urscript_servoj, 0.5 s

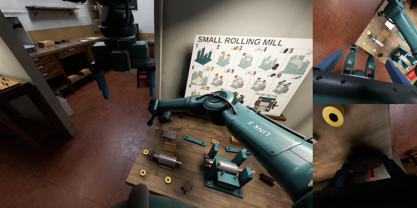R joints 82 4 -120 50 -116 62 -79, 653 -128 17, 46 -34 -82, 60 80 0, 84. L joints 144 14 -119 94 -38 80 -119, 391 30 378, 0 0 -100, 0 -100 0, 110. Torso joints 426. Base. Camera 115 -10 547, 78 -9 -61, -12 -99 0
servoj([1.4241, 0.0661, -2.0909, 0.8785, -2.0311, 1.0887, -1.3731]) # right
rq_move(61) # right
servoj([2.5142, 0.2438, -2.0773, 1.6492, -0.6666, 1.3892, -2.0684]) # left
rq_move(0) # left
set_torso([0.426])
set_base([0.000, 0.000, 0.0000])

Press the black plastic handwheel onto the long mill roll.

servoj([1.4650, 0.1073, -2.0002, 0.8774, -1.8797, 1.1288, -1.5365]) # right
rq_move(86) # right
servoj([2.5150, 0.2438, -2.0769, 1.6501, -0.6664, 1.3891, -2.0677]) # left
set_base([0.000, 0.000, -0.0002])
